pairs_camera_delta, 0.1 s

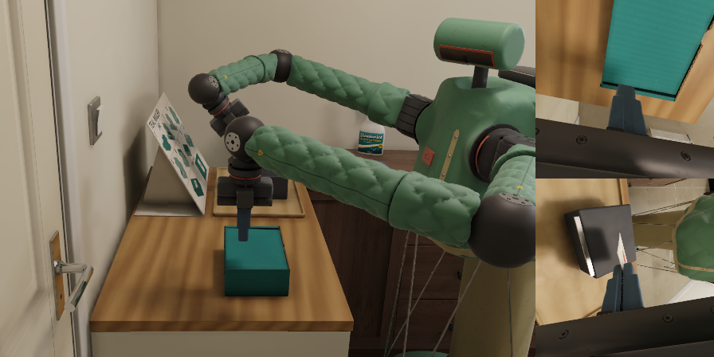R -52 -111 1717, 63 69 37, 76 -65 -9, 0. L -51 117 1208, -4 94 33, 100 2 8, 0. Camera 647, 4 -94 -33

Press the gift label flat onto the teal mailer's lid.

R: position x=+1 y=+8 z=-23 rotation rx=+0.6 ry=-8.5 rz=-3.3 grip=-1 | L: position x=-1 y=+1 z=+0
